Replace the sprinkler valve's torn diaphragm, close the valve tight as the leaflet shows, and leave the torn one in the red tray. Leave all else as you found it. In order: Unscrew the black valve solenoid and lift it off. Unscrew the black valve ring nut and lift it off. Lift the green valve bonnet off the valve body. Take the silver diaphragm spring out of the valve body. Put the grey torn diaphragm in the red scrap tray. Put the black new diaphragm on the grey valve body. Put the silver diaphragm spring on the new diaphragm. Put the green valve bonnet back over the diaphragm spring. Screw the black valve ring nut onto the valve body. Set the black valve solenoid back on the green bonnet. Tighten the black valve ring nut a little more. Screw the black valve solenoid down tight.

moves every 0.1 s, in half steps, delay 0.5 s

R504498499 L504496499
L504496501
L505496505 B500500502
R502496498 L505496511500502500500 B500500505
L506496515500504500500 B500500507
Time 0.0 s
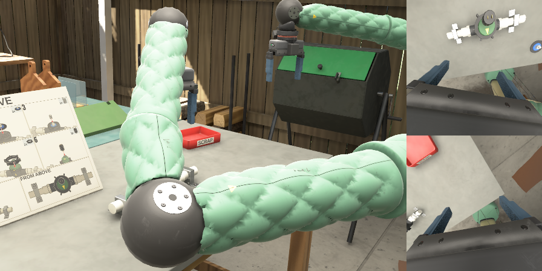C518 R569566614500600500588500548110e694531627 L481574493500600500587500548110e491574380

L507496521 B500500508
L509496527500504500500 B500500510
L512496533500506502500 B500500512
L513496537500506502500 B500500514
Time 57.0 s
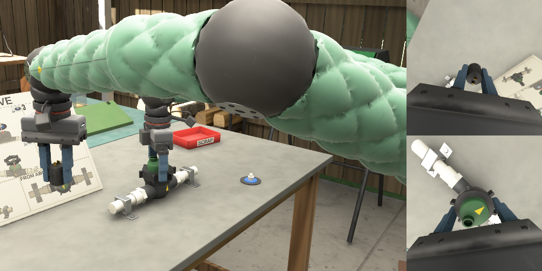C518 R473614517500600501546501411080e582542581 L430592450500600500401500511030e516515357

R504496499500396500500
R504496499500398500500
R504496499500396500500
R504496499500398500500
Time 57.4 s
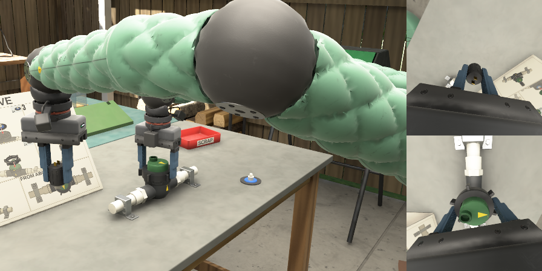C518 R473614517500600500597501477080e582548583 L430592450500600500401500511030e516515357

R504496499500396500500
R504496499500398500500
R504496499500398500500
R504496499500400500500
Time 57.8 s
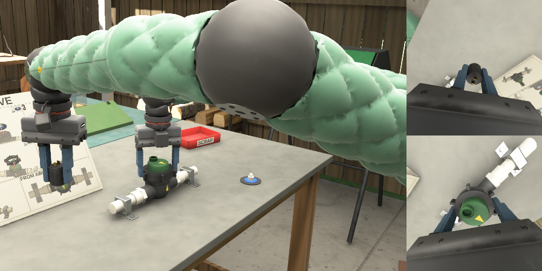C518 R473614517499600500590500543080e582550584 L430592450500600500401500511030e516515357

R504496499500416500500e486516484
R504496499500440500500
R504496499500468500500
hold
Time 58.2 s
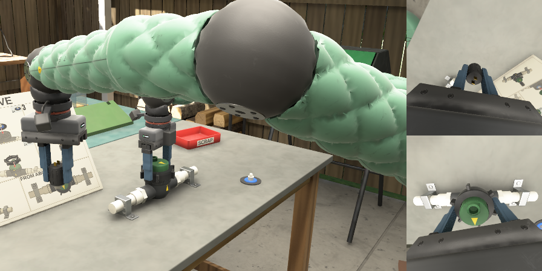C518 R473614517500600500526500597080e582554585 L430592450500600500401500511030e516515357

hold
R504496499500502500530
hold
hold
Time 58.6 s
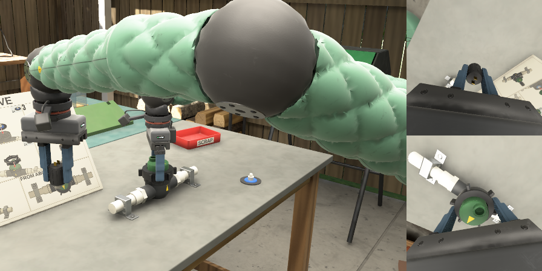C518 R473614517500600500471500596080e582555585 L430591450500600500401500511030e516515357

hold
hold
R502498500500530500500
R502496500500570500500
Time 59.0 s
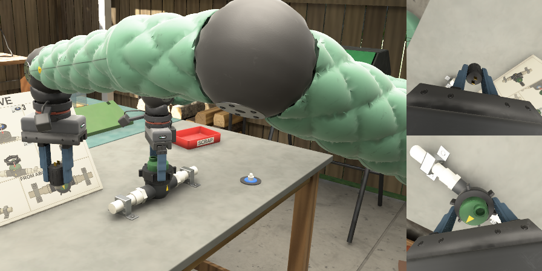C518 R473614517500600500470500595081e582555585 L430592450500600500401500511030e516515357

R504496499500596500500
R504496501500604500500
R504496501500606500500
R502496502500606500500e490492481
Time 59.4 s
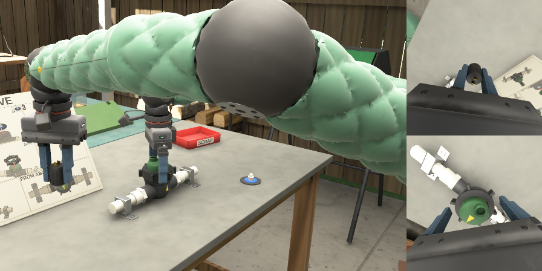C518 R473614517500600500470500596110e582555585 L430591450500600500401500511030e516515357

R502496500500608500500
R504496499500606500500
R504496499500606500500
R502496502500606500500
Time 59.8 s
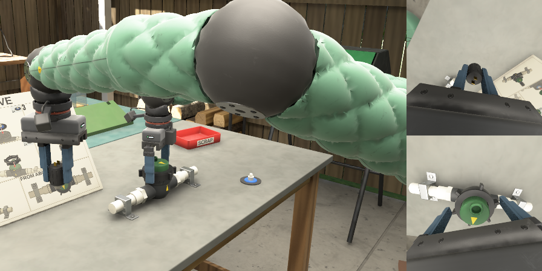C518 R473614517500600500533500595110e582554584 L430592450500600500401500511030e516515357

R502496500500606500500
R504496499500606500500
R504496499500604502500e490490481
R504496501500604502500
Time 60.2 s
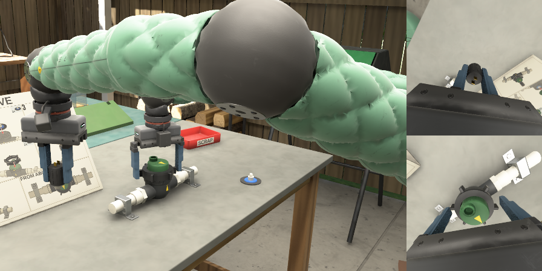C518 R473614517500600500594500534110e582549583 L430592450500600500401500511030e516515357

R504496499500604500500
R502496500500606500500
R502496500500606500500
R502496500500606500500
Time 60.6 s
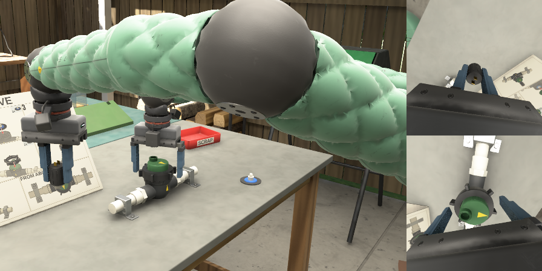C518 R473614517500600500590500456110e582545582 L430592450500600500401500511030e516515357

R504498499500604500500e489488475
R504496499500604500500
R504494501500594500500
R504496501500576500500
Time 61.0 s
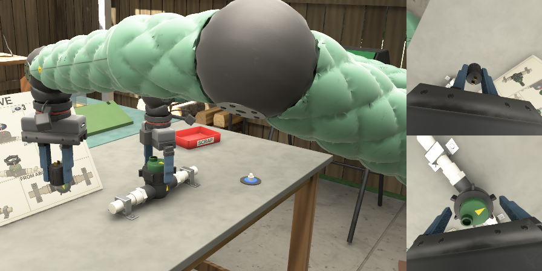C518 R473614517500600500531500405110e583541581 L430592450500600500401500511030e516515357

R502496502500548500500
hold
R502498500500504500500
R504498499500500500460
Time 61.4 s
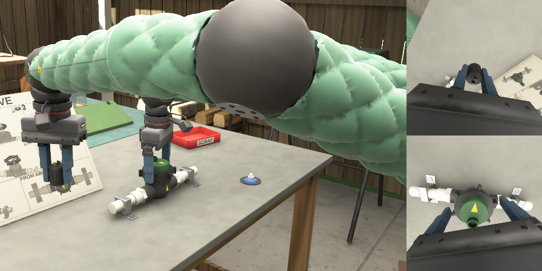C518 R473614516500600500456500410110e583536579 L430591450500600500401500511030e516515357

R504496499500500500460
R504496501500500500460
R504496501500500500466
hold
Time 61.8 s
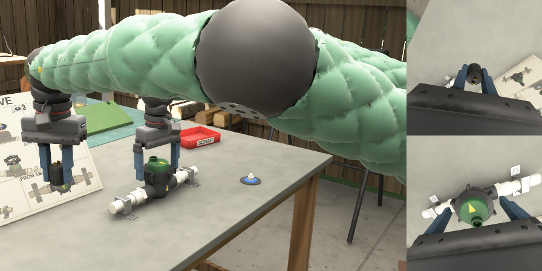C518 R473614517500600500432500426110e583534578 L430591450500600500401500511030e516515357

hold
R502496500500498502500
R502496500500470502500
R502496500500430500500
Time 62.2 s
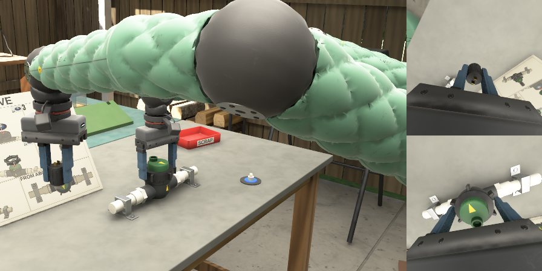C518 R473614517501600500432500427081e583534578 L430591450500600500401500511030e516515357

R502496500500404500500
R502496500500396500500
R502496500500396500500e487534496
R502496500500392500500
R502496500500394500500
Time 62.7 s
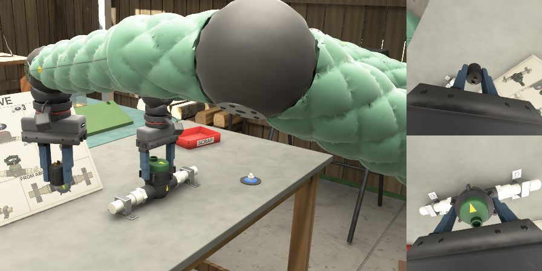C518 R473614517500600500452500412081e583536579 L430591450500600500401500511030e516515357

R502496500500396500500
R502496498498394500500
R502496498498392500500
R504496498500394500500
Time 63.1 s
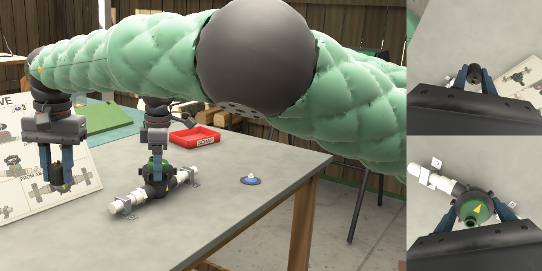C518 R473614517500600500519500402081e583540580 L430591450500600500401500511030e516515357

R504496498500394500500
R504494498498394500500e489528491
R504494498498394500500
R504494498500394500500
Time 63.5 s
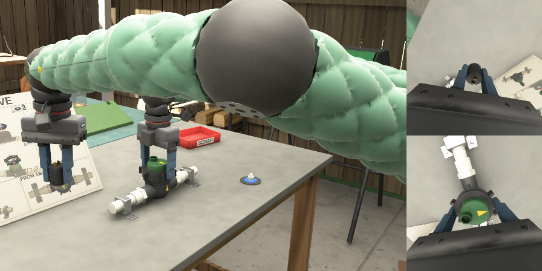C518 R473614517500600501588500452081e582546583 L430591450500600500401500511030e516515357

R504494498500394500500
R504494498500394500500
R506494497500392500500
R506494497500394498500
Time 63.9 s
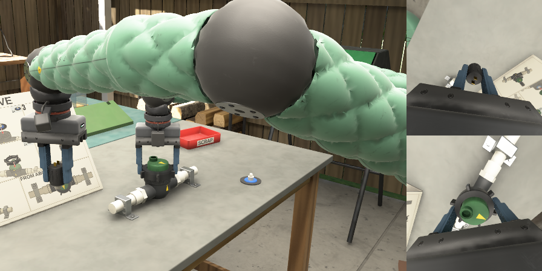C518 R473613517500600500596500529081e582549584 L430592450500600500401500511030e516515357

R506494497500394498500
R506494497500408500500e486518484
R506494499500424500500
R504494499500452500500
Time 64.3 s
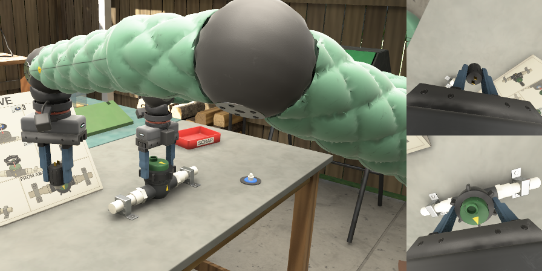C518 R473613517499600500555500584081e582552584 L430592450500600500401500511030e516515357

R504492499
R504492499500496500500
hold
hold
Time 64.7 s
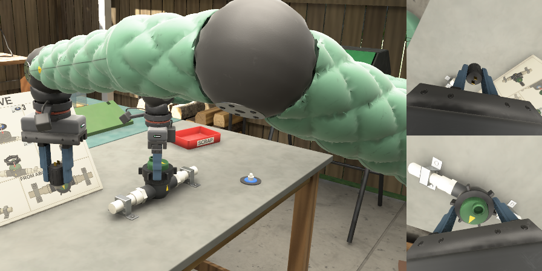C518 R473613517500600500486500599081e582555585 L430591450500600500401500511030e516515357

hold
hold
R504482499
R504466499
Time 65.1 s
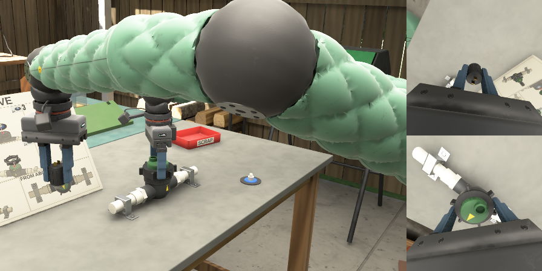C518 R473612517500600500471500596081e582555584 L431591450500600500401500511030e516515357

R504446501
R508434501
R524438501
R543452503
R566476508
R586494509
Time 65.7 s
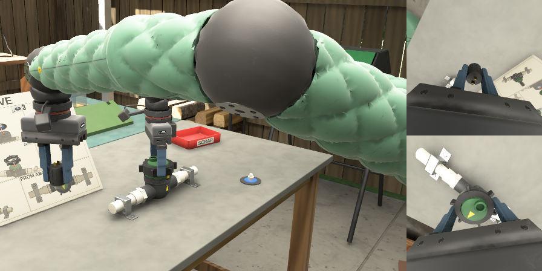C518 R473608517500600500471500596081e582552584 L430592450500600500401500511030e516515357

R600506509e539504554
R602510509e543502553
R604512509500502498500
R602516507
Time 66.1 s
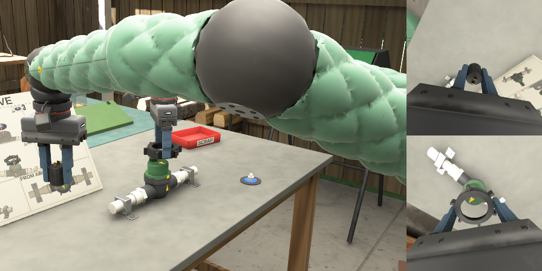C518 R478598517500600500471500596081e585547587 L430592450500600500401500511030e516515357

R588524507
R571536505
R545552502
R524566501
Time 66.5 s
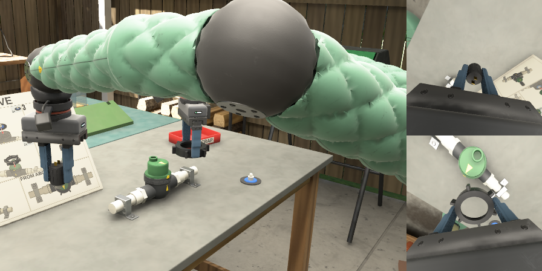C518 R500599520499600500472500596081e598545604 L431591450500600500401500511030e516515357

R510572501
R506572501
R504552499e489530495
R504532499
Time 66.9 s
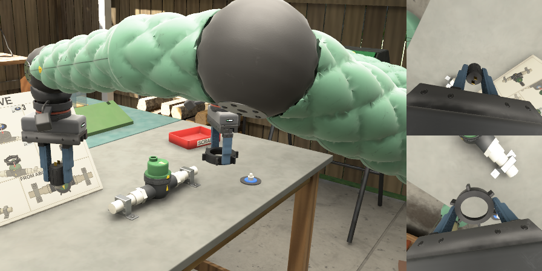C518 R515604521500600500472500596081e605547611 L431591450500600500401500511030e516515357

R502512500
hold
hold
hold
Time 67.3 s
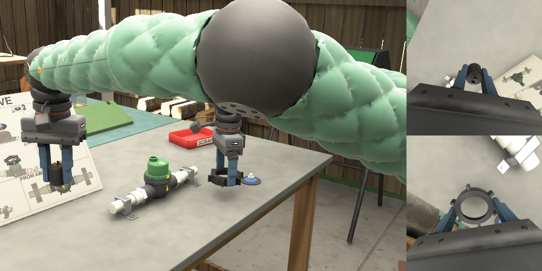C518 R518620521500600500472500596081e605556613 L430592450500600500401500511030e516515357

R502508500
R500518500
R500520500
R500516500500500500519
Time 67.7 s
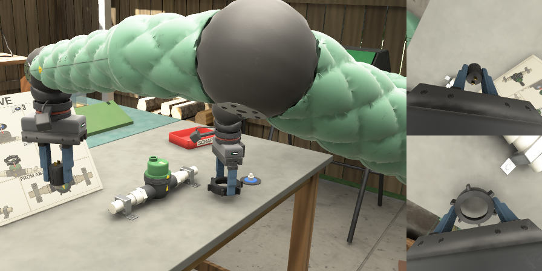C518 R518624521500600500472500596081e605558613 L430591450500600500401500511030e516515357

R502510500
hold
hold
hold
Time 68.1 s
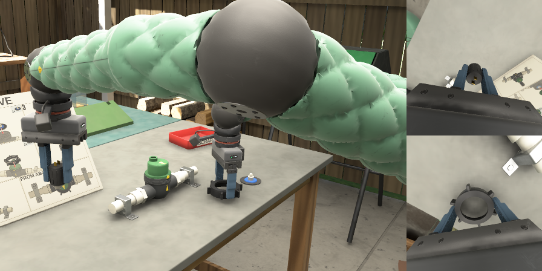C518 R518628521500600500472500596081e604560613 L430592450500600500401500511030e516515357

hold
R502480500
R502458500
R504428501
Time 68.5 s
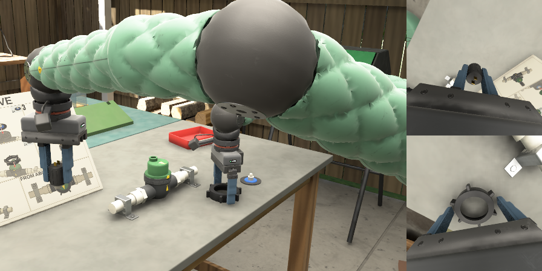C518 R518629521500600500472500596100e604561613 L430591450500600500401500511030e516515357

R504406501
R500404500
R494408499
R475430497e481472476
R451452496500500500478e467480464
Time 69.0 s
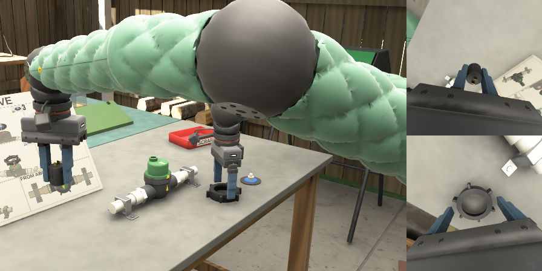C518 R518624521500600500472500596100e604559613 L430592450500600500401500511030e516515357

R425472493
R404484492
R394492489
R394494489
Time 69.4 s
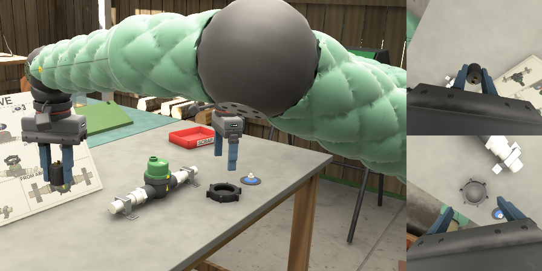C518 R515603521500600500472500596100e604547611 L431591450500600500401500511030e516515357

R400496491
R414496493
R437498496
R462498499
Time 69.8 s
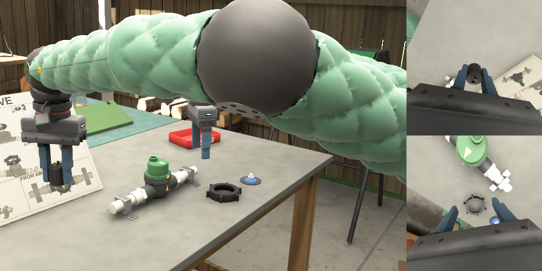C518 R498599519501600500472501596078e597546602 L430592450500600500401500511030e516515357

R482498500
hold
hold
hold
